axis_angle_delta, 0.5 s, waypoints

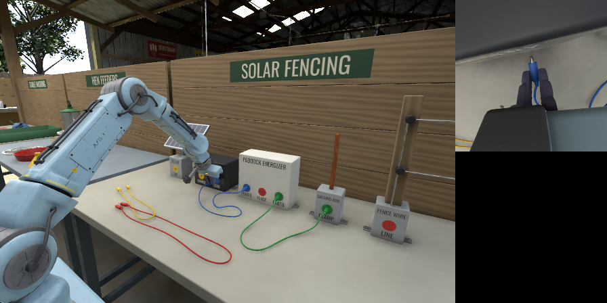R 720 101 58, 43 0 -90, 0 -100 0, 11. Base. Camera 12 -487 427, 79 55 -25, 57 -82 0

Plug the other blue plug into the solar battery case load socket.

position: 1.3 0.1 0.0; rotation: 0.03 -1.00 0.05 0.1; gripper: 0.0
base: 0.0 0.0 0.0
